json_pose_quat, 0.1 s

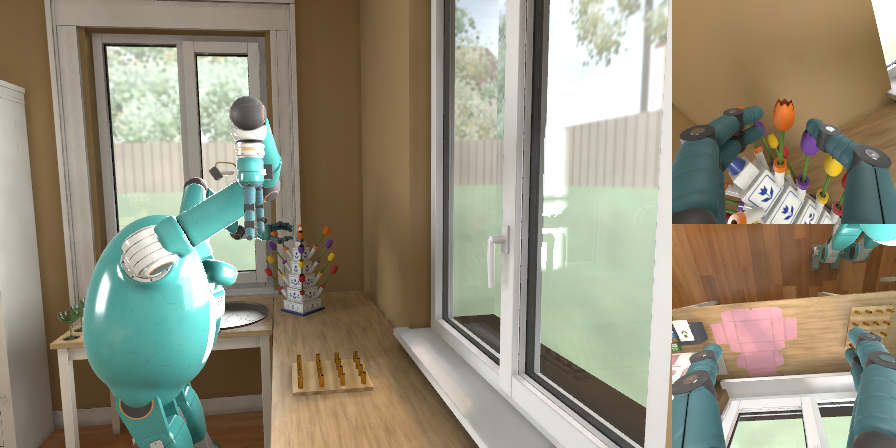R 287 -418 557, 0 0 -100, 0 100 0, 126, tips 0 -75 146, 12 74 147, -12 74 147. L 359 689 412, 100 3 -5, 0 -82 -58, 45, tips 0 32 145, 12 -30 146, -12 -30 146. Base. Camera 366 -1341 656, 10 99 -10, 99 -11 -2
{"right": {"position": [0.287, -0.418, 0.557], "rotation": [0.001, 0.000, 1.000, -0.001], "gripper": 0.126, "thumb": [0.000, -0.075, 0.146], "index": [0.012, 0.074, 0.147], "middle": [-0.012, 0.074, 0.147]}, "left": {"position": [0.359, 0.689, 0.412], "rotation": [0.219, -0.695, 0.207, -0.653], "gripper": 0.045, "thumb": [0.000, 0.032, 0.145], "index": [0.012, -0.030, 0.146], "middle": [-0.012, -0.030, 0.146]}, "base": [0.000, 0.000, 0.000]}

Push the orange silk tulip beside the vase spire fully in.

{"right": {"position": [0.288, -0.418, 0.557]}, "left": {"position": [0.365, 0.689, 0.411], "rotation": [0.219, -0.695, 0.206, -0.653], "gripper": 0.046, "thumb": [0.000, 0.033, 0.145], "index": [0.012, -0.031, 0.147], "middle": [-0.012, -0.031, 0.146]}}
